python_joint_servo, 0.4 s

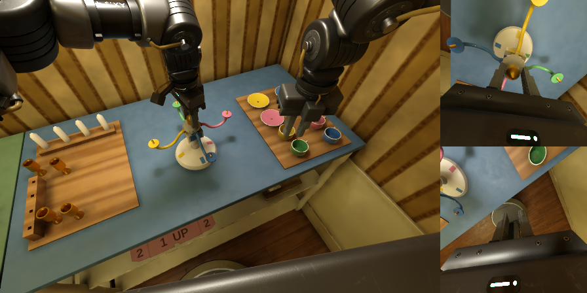R joints 129 35 -118 132 -66 20 12, 410 -235 1010, 0 0 -100, -14 -99 0, 22. L joints 107 -4 -114 75 -70 22 106, 562 7 935, 1 0 -100, 89 45 1, 34. Torso joints 692. Base. Camera 123 -12 1379, 59 -9 -80, -16 -99 0
right.servo_j([2.245, 0.606, -2.059, 2.300, -1.150, 0.353, 0.206])
right.gripper.move(0.022)
left.servo_j([1.869, -0.069, -1.981, 1.309, -1.226, 0.391, 1.851])
left.gripper.move(0.034)
torso.move(0.692)
base.move(0.000, 0.000, 0.000)

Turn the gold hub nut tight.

right.servo_j([2.245, 0.606, -2.060, 2.301, -1.150, 0.352, 0.206])
left.servo_j([1.860, -0.066, -1.966, 1.304, -1.242, 0.383, 2.623])
